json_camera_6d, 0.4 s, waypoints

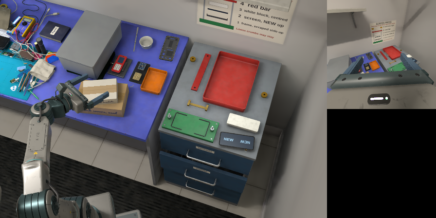R -249 -84 1482, 71 -47 53, 70 57 -43, 110. Base. Camera 1689, -4 -51 -86
{"arm": {"position": [-0.249, -0.084, 1.482], "rotation": [0.104, -0.673, -0.732, 0.700, 0.573, -0.427], "gripper": 0.110}, "base": [0.000, 0.000, 0.000]}

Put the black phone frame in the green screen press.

{"arm": {"position": [-0.247, -0.084, 1.483], "rotation": [0.103, -0.674, -0.731, 0.700, 0.572, -0.429], "gripper": 0.110}, "base": [0.012, 0.000, -0.010]}
